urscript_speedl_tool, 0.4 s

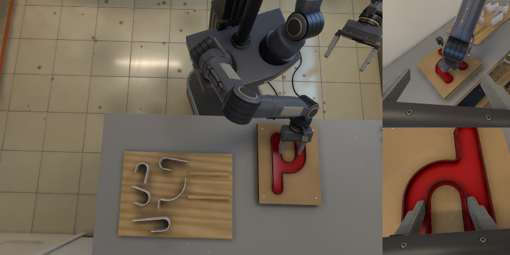R 405 1129 127, -1 79 -61, -100 0 3, 65. L 515 864 401, -44 41 -80, -69 42 60, 110. Base. Camera 1181, 0 98 19, 100 0 0

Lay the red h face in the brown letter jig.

speedl(in_tool([-0.004, -0.006, 0.001, 0.00, 0.00, 0.00]), a=5) # right
rq_move(127) # right
speedl(in_tool([0.000, 0.000, 0.000, 0.00, 0.00, 0.00]), a=5) # left
rq_move(0) # left
set_base([0.000, 0.000, 0.000])
